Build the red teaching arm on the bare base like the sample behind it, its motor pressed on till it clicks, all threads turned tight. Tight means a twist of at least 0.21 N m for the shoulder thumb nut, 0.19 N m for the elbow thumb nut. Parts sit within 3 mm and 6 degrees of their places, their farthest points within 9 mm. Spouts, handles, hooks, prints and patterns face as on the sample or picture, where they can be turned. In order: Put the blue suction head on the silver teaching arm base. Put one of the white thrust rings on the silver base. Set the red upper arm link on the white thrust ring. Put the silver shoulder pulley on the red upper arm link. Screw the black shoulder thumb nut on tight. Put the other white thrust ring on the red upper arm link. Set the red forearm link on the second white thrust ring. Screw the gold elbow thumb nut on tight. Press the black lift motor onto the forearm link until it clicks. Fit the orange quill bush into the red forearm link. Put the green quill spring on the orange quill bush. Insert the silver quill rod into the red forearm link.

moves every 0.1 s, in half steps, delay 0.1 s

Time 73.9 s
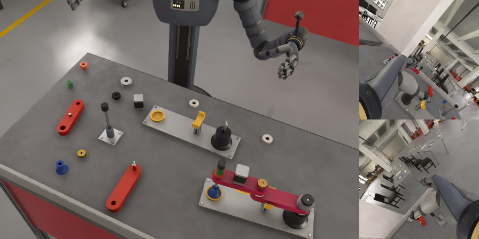C550 R442641488529529409404510473096t515488623i521606624m504606625r487607622l472604602e389665565 L591692484409512460462518591096t515512623i521394624m504394625r487393622l472396602e613753577

hold
R500506500 L500504500
R500518500e500518500 L500518500e500518500
R500534500e500536500 L500536500e500536500
R500548500e498546501 L500548500e498546501
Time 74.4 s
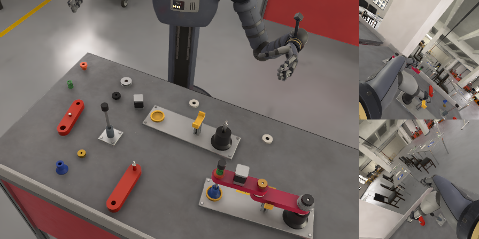C550 R442646488529529409404510473096t515488623i521606624m504606625r487607622l472604602e389669565 L591697484409512460462518591096t515512623i521394624m504394625r487393622l472396602e613758577

R500552500e498548501 L500552500e496546505
R500546500e498544501 L500546500e497544502
R500540500e500540500 L500540500e500540500
R500534500e502538499 L500534500e503538498
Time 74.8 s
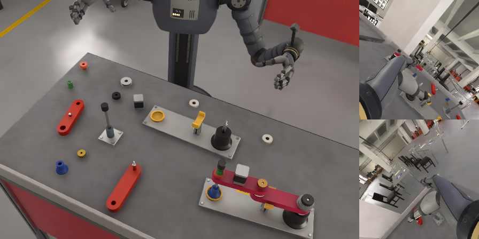C550 R442656488529529409404510473096t515488623i521606624m504606625r487607622l472604602e389679566 L591707484409512460462518591096t515512623i521394624m504394625r487393622l472396602e613767578

R500524500e503532498 L500524500e507532493
hold
hold
hold
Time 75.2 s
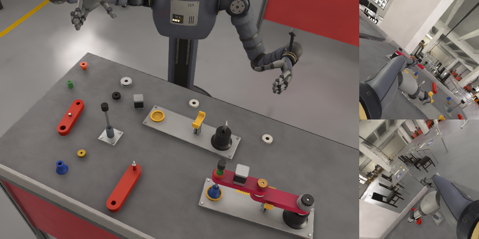C550 R442659488529529409404510473096t515488623i521606624m504606625r487607622l472604602e389683565 L591710484409512460462518591096t515512623i521394624m504394625r487393622l472396602e614771576

hold
hold
hold
Ri498500500m500487500r500495501
Ri496500500m500461491r500472499l501485506
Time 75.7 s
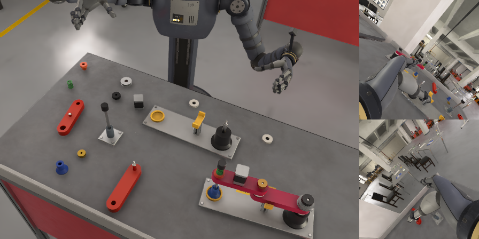C550 R442659488529529409404510473096t515488623i521606624m504606625r487607622l472604602e389683565 L591710484409512460462518591096t515512623i521394624m504394625r487393622l472396602e613771577

Ri495500500m501444468r501440477l505454502
Rm502455454r502443452l507438477
Ri498500500m502479461r505469448l506455454
Rr502494470l504484459
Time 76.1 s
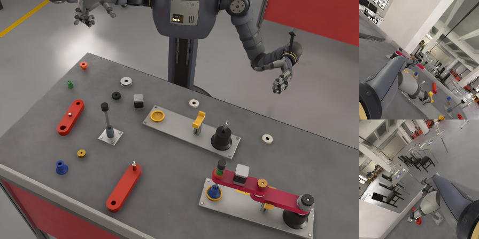C550 R442659488529529409404510473072t515488623i516604624m505545586r490542586l477545592e389683565 L591710484409512460462518591096t515512623i521394624m504394625r487393622l472396602e613771577

Rr500499493l500499480
Rr500500498l501500497
R497504495t500506502i500494502r500500498l501500497
R490514481501498502500t500512501i500489501
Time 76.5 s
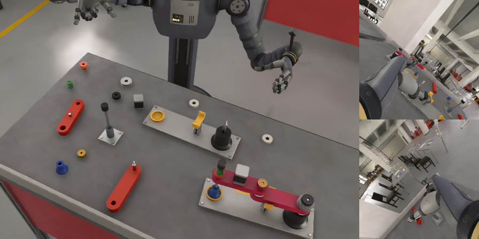C550 R442659488529529409404510473072t515488623i515605624m506544575r490540569l478538562e389683565 L591710484409512460462518591096t515512623i521394624m504394625r487393622l472396602e613771577

R480528463504498502500t500511501i500488501
R471544445507498503500t500511500i500489500r500500499
R466556434508496504500t500510500i500488500
R463564429506494506500t500511500i500488500
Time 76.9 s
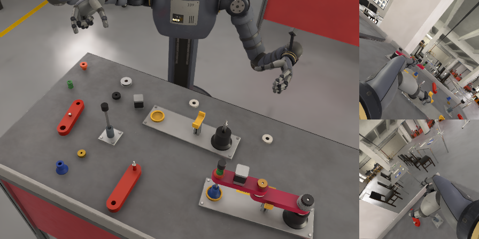C550 R438665480530532410405509472052t515501625i515591625m506544575r490540566l479539559e388687566 L591710484409512460462518591096t515512623i521394624m504394625r487393622l472396602e613771577

R461568430505494504500t500511500i500490500e493528507
R459572431506496506500t500509500i500495500e497522502
R461572433506496506500t500503500i500497500
R462574431508496504500t500502500
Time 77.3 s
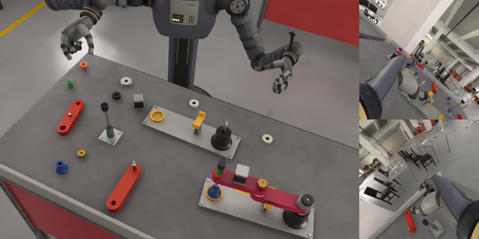C550 R430680464532538413405507468032t515514625i515578626m506544575r490540566l479539559e387693566 L591710484409512460462518591096t515512623i521394624m504394625r487393622l472396602e613771577

R463576433508496504500t500503499i500494499m500500499
R464578435505496504500t500501500i499500500
R467578435505496504500e510518482
R468580437506496506500
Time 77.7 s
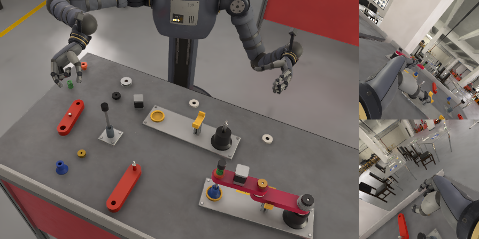C550 R421697450533544417406505465027t515517624i515574625m506544574r490540566l479539559e388698563 L591710484409512460462518591096t515512623i521394624m504394625r487393622l472396602e613771577

R469580439506496506500i500501500
R470584440506496506500m500500501
R473584441506496506500
R474586443506496506500e525520465
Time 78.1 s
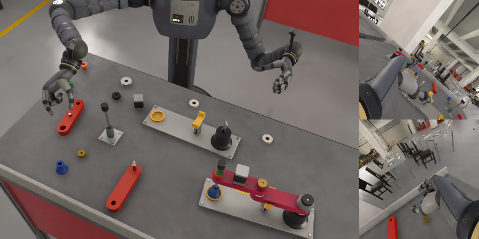C550 R414716436534549420407503462030t515516625i515577625m506544574r490540566l479539559e391703558 L591710484409512460462518591096t515512623i521394624m504394625r487393622l472396602e614771577

R477588446506496506500
R480590448506496506500
R486590454506496506500
R492582462505496504500
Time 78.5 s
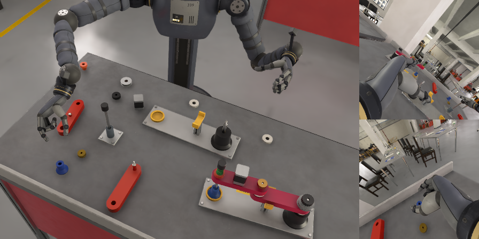C550 R409735424535555424409501459030t515516625i515577625m506544575r490540566l479539559e397709549 L591710484409512460462518591096t515512623i521394624m504394625r487393622l472396602e614771577

R497566473505498504500e531520470
R502548484e522510479
R503528491501500502500e514508488
R501512497
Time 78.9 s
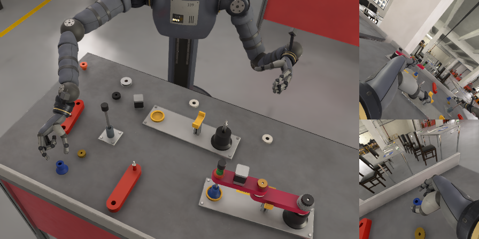C550 R408752418535558427410500457030t515516625i515577625m506544575r490540566l479539559e404714543 L591710484409512460462518591096t515512623i521394624m504394625r487393622l472396602e614771577

hold
hold
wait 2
Li499500500m500504500
R500500500 Li498500500m500524497r500516501l500505502
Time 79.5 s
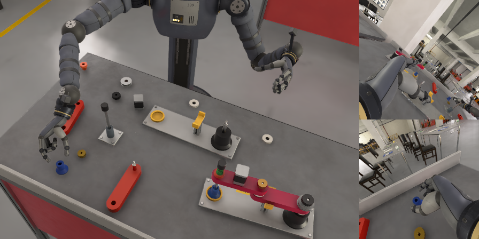C550 R408752418535559427410500457030t515516625i515577625m506544575r490540566l479539559e404714543 L591710484409512460462518591096t515512623i521394624m504394625r487393622l472396602e614771576

Li496500500m501550480r500543492l502529507
Li495500500m502554456r502561465l506557491
Lm502532457r503546448l507557463
Lm501511475l504531455
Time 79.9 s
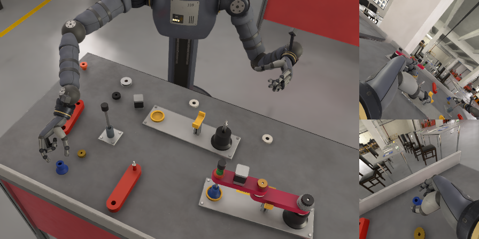C550 R408752418535559427410500457030t515516625i515577625m506544575r490540566l479539559e404714543 L591710484409512460462518591074t515512623i516395624m505452593r488451599l476444602e614771576

Ll500507469
Lm500501495l500500490
Rt500503500i500497500 Lt500498501i500502501r500500496l501500495
R504512495t500505500i500495500 Lt500490501i500511501l501499497
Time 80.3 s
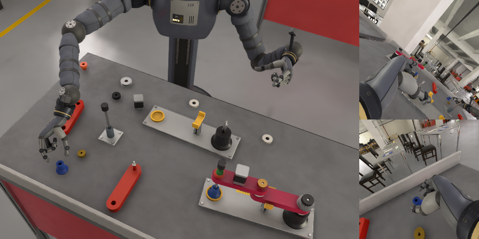C550 R408752418535559427410500457030t515516625i515577625m506544575r490540566l479539559e404714543 L591710484409512460462518591071t515512623i515396624m506456576r490460570l478462562e614771576

R505528489t500505500i500495500 Lt500488501i500512501
R507534488t500505500i500494500 Lt500487501i500511500
R505526489t500505500i500494500 Li500509500
R503516493500498500500t500505500i500494500 Li500504500
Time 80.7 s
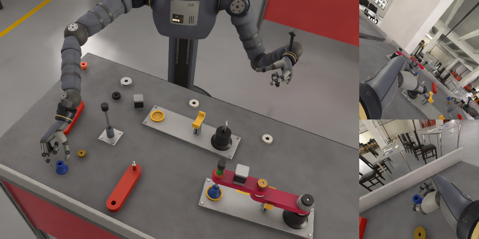C550 R409758416535559427410500457021t515522625i515571626m507544575r490540566l479539559e408718540 L591710484409512460462518591049t515498627i515411626m506456574r490460567l479461559e614771576

R501508497t500505500i500494500 Lt500497498i500504500
Rt499505500i500494500 Lt500503500i500501500
Rt500505500i501494500 Lt500495500i500509499m500500499r500499498l500500499
Rt500507498i501493498m500500499 Lt500497500i500501500m500501500r500500499l500500501
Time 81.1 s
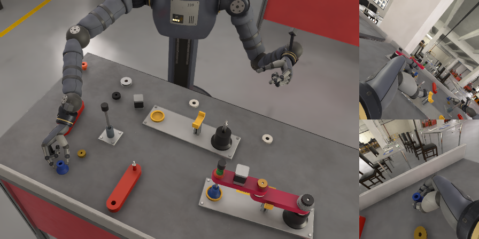C550 R410759415536559427410500456013t515526625i515565626m507544575r490540566l479539559e409718540 L591710484409512460462518591045t515496625i515415626m506456574r490460567l479461559e614771576

Rt501515495i502486495m500500497r500500497l500501498 Lt500498500l500500501
Rt502522493i503479492l501500497 Lt500498499m500500501r500500501
Rt502522493m500500497r500500497l501500497
Rt502522493i504479492m500500497r500500497l501500498 Lt500498500
